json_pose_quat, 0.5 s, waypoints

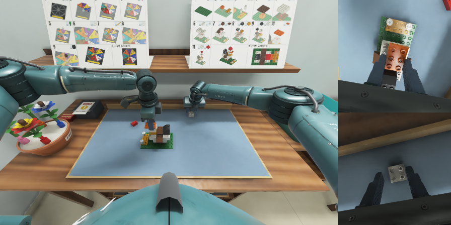R 642 -136 53, 36 -1 -93, 0 -100 1, 41. L 451 76 137, 1 0 -100, 100 -3 1, 31. Base. Head 0 42. Camera 113 0 511, 74 0 -67, 0 -100 0
{"right": {"position": [0.642, -0.136, 0.053], "rotation": [0.003, 0.983, 0.000, 0.185], "gripper": 0.041}, "left": {"position": [0.451, 0.076, 0.137], "rotation": [0.005, 0.717, 0.697, 0.005], "gripper": 0.031}, "base": [0.000, 0.000, 0.000], "head": [0.000, 0.732]}

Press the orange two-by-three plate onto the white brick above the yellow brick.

{"right": {"position": [0.642, -0.136, 0.054]}, "left": {"position": [0.452, 0.075, 0.121], "rotation": [0.003, 0.715, 0.699, 0.000], "gripper": 0.001}, "head": [0.002, 0.732]}
